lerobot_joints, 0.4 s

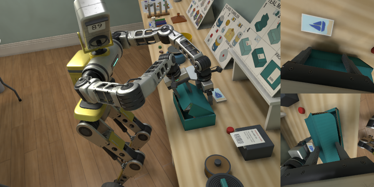R joints 109 31 -100 110 -92 74 -30, 457 -62 150, 32 12 -94, -88 -31 -35, 52. L joints 99 3 -111 58 -79 75 72, 564 23 61, 12 4 -99, 34 -94 0, 99. Torso joints 331. Base. Camera 548 -980 889, -26 75 -61, 97 22 -14
{"right_j1.pos": 108.6, "right_j2.pos": 31.5, "right_j3.pos": -99.8, "right_j4.pos": 109.5, "right_j5.pos": -92.3, "right_j6.pos": 73.9, "right_j7.pos": -30.3, "right_grip.pos": 47, "left_j1.pos": 98.6, "left_j2.pos": 3.4, "left_j3.pos": -110.9, "left_j4.pos": 57.9, "left_j5.pos": -78.7, "left_j6.pos": 75.3, "left_j7.pos": 72.4, "left_grip.pos": 90, "t1.pos": 331.2, "forward.pos": 0.0, "left.pos": 0.0, "turn_left.pos": 0.0}

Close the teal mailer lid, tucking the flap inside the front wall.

{"right_j1.pos": 107.9, "right_j2.pos": 31.0, "right_j3.pos": -100.3, "right_j4.pos": 108.7, "right_j5.pos": -93.4, "right_j6.pos": 73.2, "right_j7.pos": -30.4, "right_grip.pos": 47, "left_j1.pos": 98.5, "left_j2.pos": 3.3, "left_j3.pos": -110.9, "left_j4.pos": 58.0, "left_j5.pos": -78.7, "left_j6.pos": 75.4, "left_j7.pos": 72.2, "left_grip.pos": 90, "t1.pos": 331.1, "forward.pos": 0.1, "left.pos": 0.1, "turn_left.pos": 0.0}
